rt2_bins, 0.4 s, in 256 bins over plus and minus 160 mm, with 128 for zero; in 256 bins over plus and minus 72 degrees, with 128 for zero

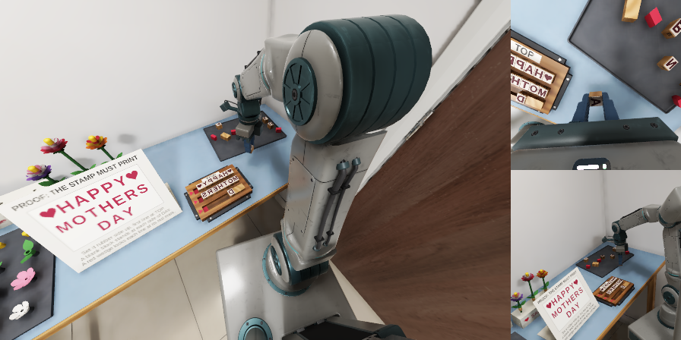R 449 17 80, 0 0 -100, 79 -62 0, 23. Camera -4 129 532, 59 -18 -79, -28 -96 0

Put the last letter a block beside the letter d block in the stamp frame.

0 67 180 128 128 128 177 255
